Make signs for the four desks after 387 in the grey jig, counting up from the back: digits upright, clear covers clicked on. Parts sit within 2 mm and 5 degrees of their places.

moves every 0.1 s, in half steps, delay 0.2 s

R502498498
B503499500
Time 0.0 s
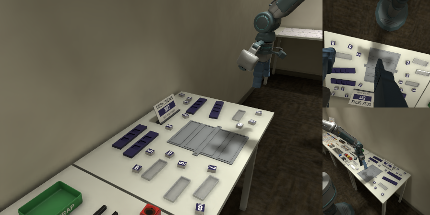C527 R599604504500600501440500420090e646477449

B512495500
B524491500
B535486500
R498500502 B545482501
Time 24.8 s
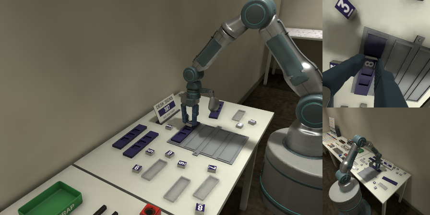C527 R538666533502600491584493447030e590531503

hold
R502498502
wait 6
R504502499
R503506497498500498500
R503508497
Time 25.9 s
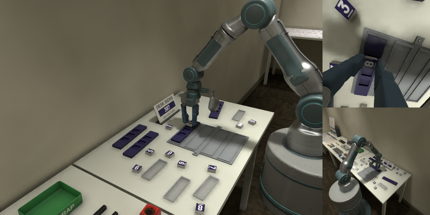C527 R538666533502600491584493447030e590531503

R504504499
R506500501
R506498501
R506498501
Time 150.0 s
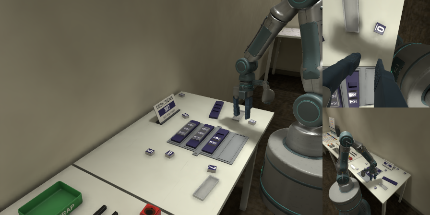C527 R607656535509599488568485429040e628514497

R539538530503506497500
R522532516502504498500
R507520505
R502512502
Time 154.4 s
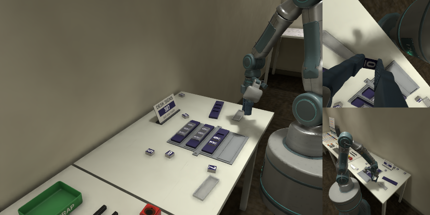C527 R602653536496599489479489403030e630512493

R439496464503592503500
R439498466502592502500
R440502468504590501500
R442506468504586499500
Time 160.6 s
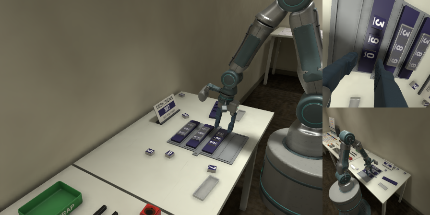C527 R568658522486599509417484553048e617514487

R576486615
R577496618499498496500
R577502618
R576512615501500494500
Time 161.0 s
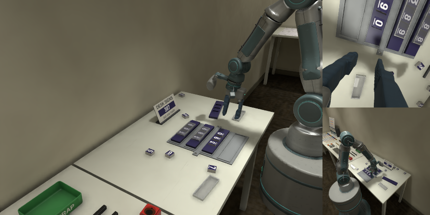C527 R582655545487599506416486552048e624514495

R572524607501500494500
R560536587
R545542564
R526540535502500498500
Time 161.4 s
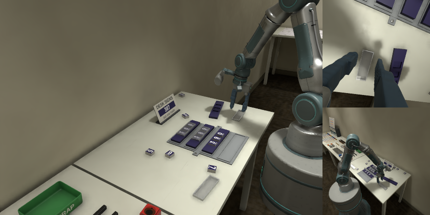C527 R596659567490599505415488552048e626519510

R512532516
R505522505
R502512502
hold
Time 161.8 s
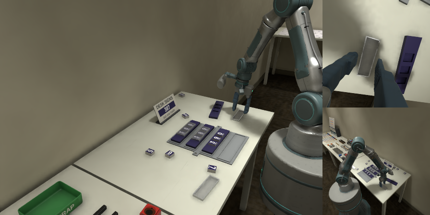C527 R600666572491599505415489552048e625524518

R500500498
hold
hold
hold
hold
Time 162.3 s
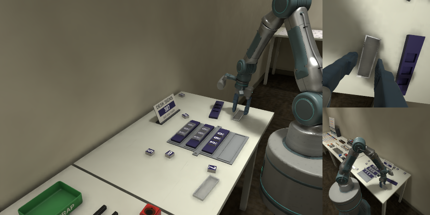C527 R600667573491599506415489552048e625524519

R499496496
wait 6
R499508496500498500500
R501518496
R501522496
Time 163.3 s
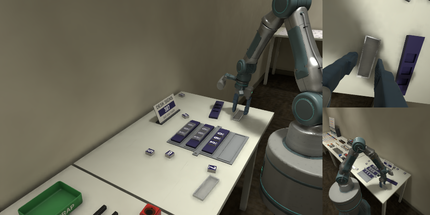C527 R600667572491599506415489552048e624524519

R502518498
R500510498
hold
R500498498
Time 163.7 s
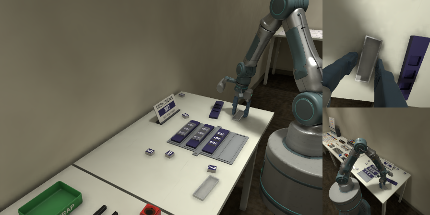C527 R600672572491599505415489551048e623527522

hold
hold
R502498498500500500483
R503498497
hold
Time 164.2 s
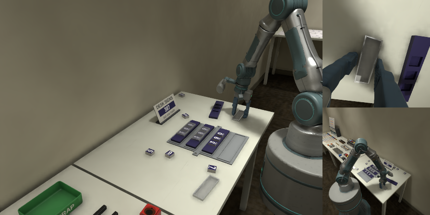C527 R600672572491599505415489551045e623527522

R503498495
hold
hold
hold
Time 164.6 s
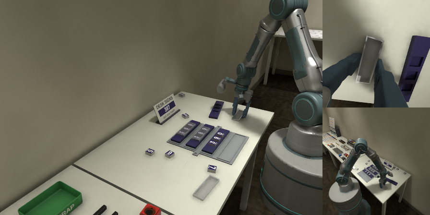C527 R600672572491599505415489551039e623526522

R502488498
R500474498
R496454491
R487438478500500498500
R469432450
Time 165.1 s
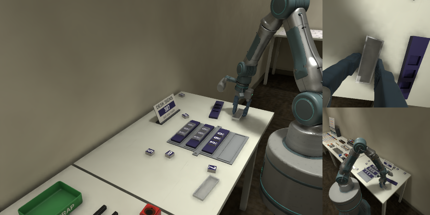C527 R600668571491599505415489551039e625524518

R448438421500500498500
R433456400500502498500
R427474391497502497500
R426490385497500497500
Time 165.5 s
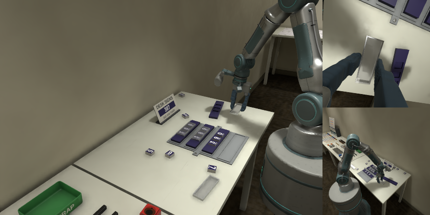C527 R591656557493600506415491552039e624516502

R426496383498500498500
R424500384498502498500
R424502385498502498500
R426510387498500498500
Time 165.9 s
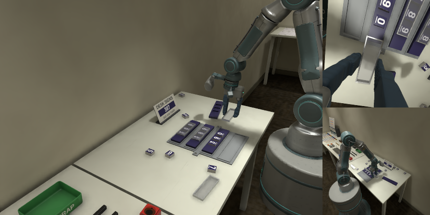C527 R575654534495600506415493553039e619514491

R430518392498500498500
R442526410
R455530432
R475530458496500501500
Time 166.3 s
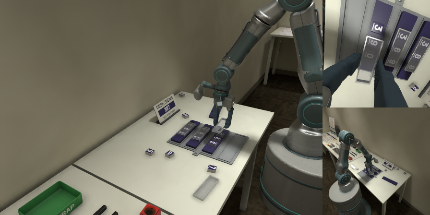C527 R561658513498600506415495553039e610515484

R487526478
R496520493
R500512498500500500500
R502504500
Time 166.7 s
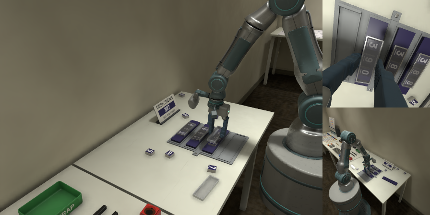C527 R557664507497600504415496553039e604518484

hold
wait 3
R502498502
hold
R502498502
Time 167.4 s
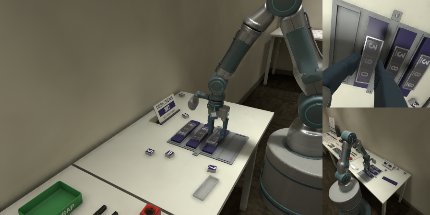C527 R557664507498600504415496553039e603518485

hold
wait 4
R502504500500502500500
R504510499
R504510499
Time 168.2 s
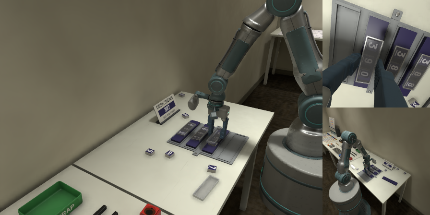C527 R557665507498600504415496553039e603519485

R504506499
R504502501
R506502501
R508502500502500502500
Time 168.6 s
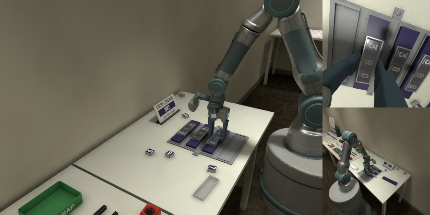C527 R557666507498600504416496554039e602519486

R508502500
R506504501503500505500
R502504502504498507500
R500504500502500508500
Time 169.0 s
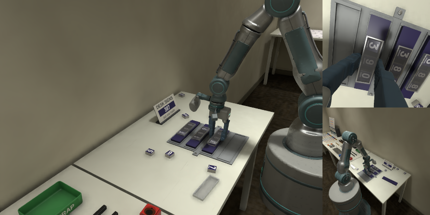C527 R558667507496600504416494554039e602519486

R502504500501500506500
R500504500
hold
hold
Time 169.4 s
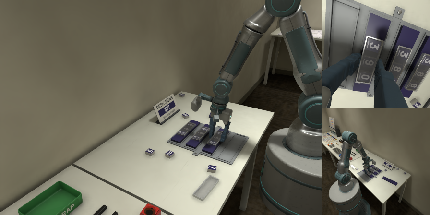C527 R558668507491599505416489554039e603519486

R502508500
R502512500
R502518500
R502522500
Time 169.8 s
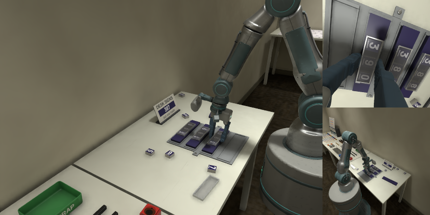C527 R558668507491599505416490554039e602519486

R502526500
R502528500502500502500
R502528500
hold
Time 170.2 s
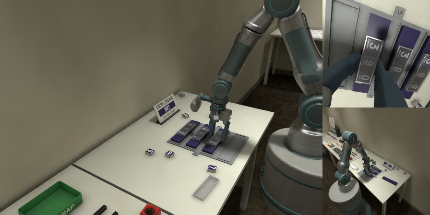C527 R558668507493600505416491554039e601519486

R502518500
R502508500
R502500500
R502494500
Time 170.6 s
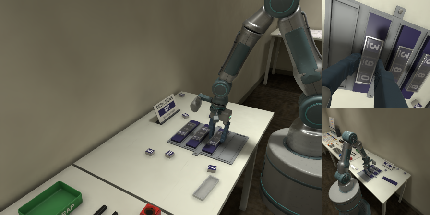C527 R558668507492600505416491554039e602519486

R502492500
R502492500
hold
hold
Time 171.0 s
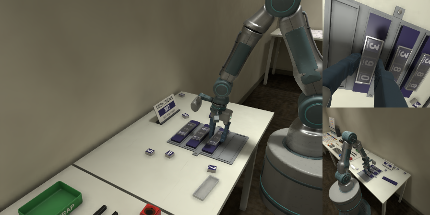C527 R558668507491599506416489554039e603519486

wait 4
R502500500500500500506
R502502500
R502504500
hold
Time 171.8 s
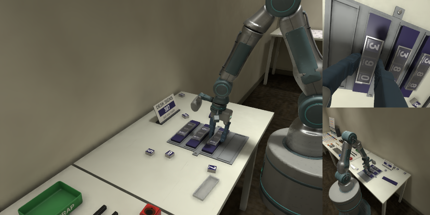C527 R558668507491599506416489554039e602519486

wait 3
R502502500500500500516
hold
hold
R502500500
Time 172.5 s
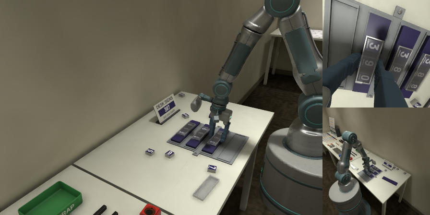C527 R557668507492600505416490554040e602519486

hold
hold
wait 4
R500486500
R500474502
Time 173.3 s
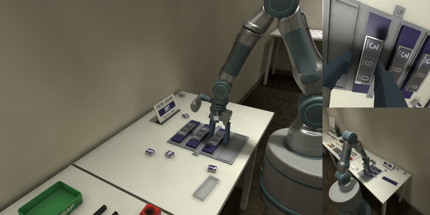C527 R557669507492599506416490554056e602519486

R503456516500498502500
R508446535
R514446573500494500500
R519456606500492500500
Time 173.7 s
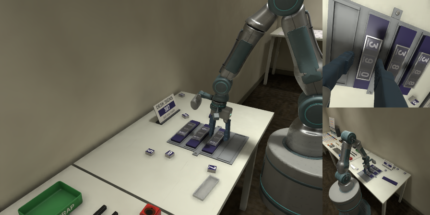C527 R558662509491599506416489553056e609516485

R522472630500490500500
R526484638500490500500
R526492640502490500500
R526496640502490500500
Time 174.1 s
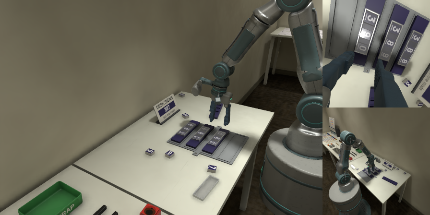C527 R561655532490599505413489548056e614516493

R526500640502490500500
R526506640502492500500
R526516638502492500500
R524524630502490500500
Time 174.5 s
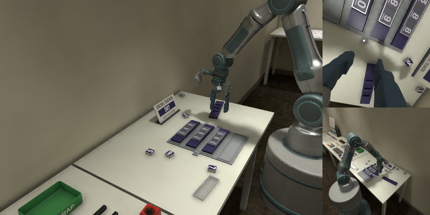C527 R567654561490599503410489542056e613522508

R519534606502492500500
R515540579504494499500
R508540545
R503532522
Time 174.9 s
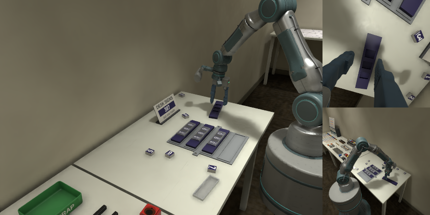C527 R571660585490599502407490536056e612532524

R501522506
R502512502
hold
R500500498
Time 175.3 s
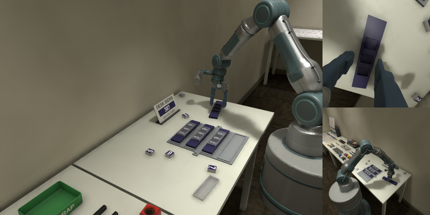C527 R572666590490599504407490535056e611535528

hold
hold
hold
hold
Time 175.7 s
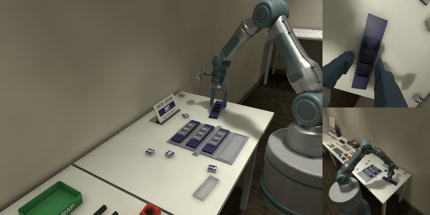C527 R572667590490599504407490535056e610535528

hold
R499496496
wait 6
R500508498
R500518498
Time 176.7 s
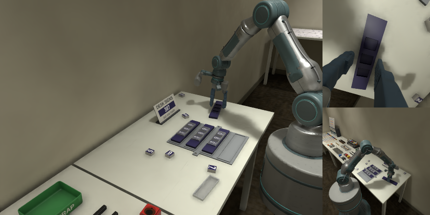C527 R572667590490599504407490535056e610535528

R500522498
R502516498
R502510498
hold
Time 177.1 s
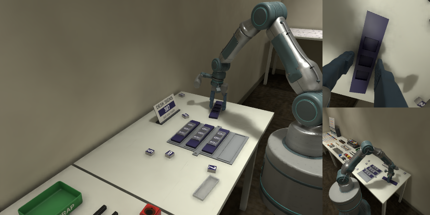C527 R572671590490599504407490535056e609537530

hold
hold
R502498498500500500483
hold
R503498497
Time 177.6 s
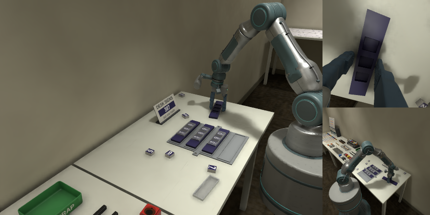C527 R572672590490599504407490535056e609538530

hold
hold
R501496496
hold
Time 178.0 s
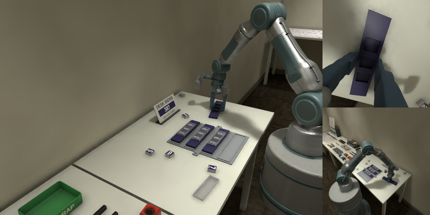C527 R572672590490599504407490535047e609538530

hold
R500484498
R500468498
R502444498
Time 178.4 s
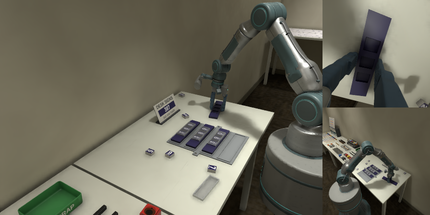C527 R572671590490599504407490535047e610537530

R502430498
R502434498
R500452498
R500474500
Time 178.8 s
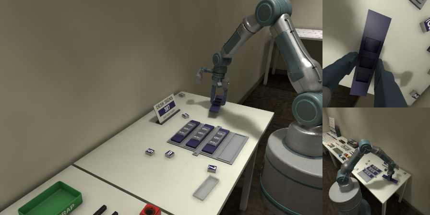C527 R572659589490599504407489535047e613531524

hold
hold
hold
B500499500
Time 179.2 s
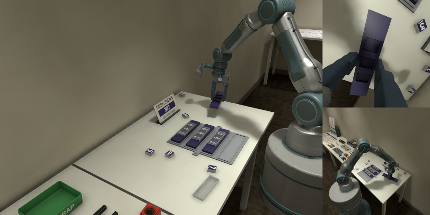C527 R572656590490599504407490535047e613530523

B500491500
B499477500
B499461500
B499449500
B499443500
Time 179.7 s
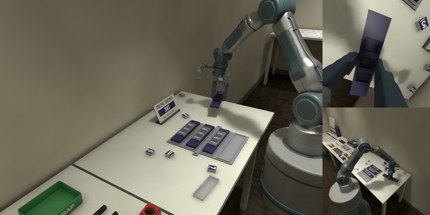C527 R576656594491599504407490535047e618530530

B499444501
B499451501
B499464500
B499480499
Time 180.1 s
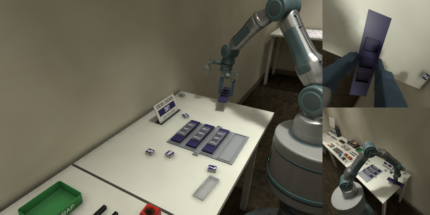C527 R590656613490599504407489535047e632530548

hold
hold
hold
hold
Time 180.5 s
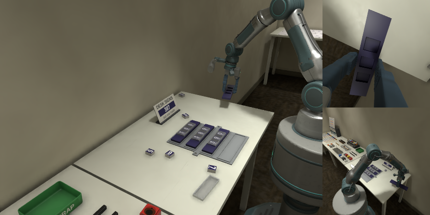C527 R594656618490599504407490535047e635530551

hold
hold
hold
R499494486
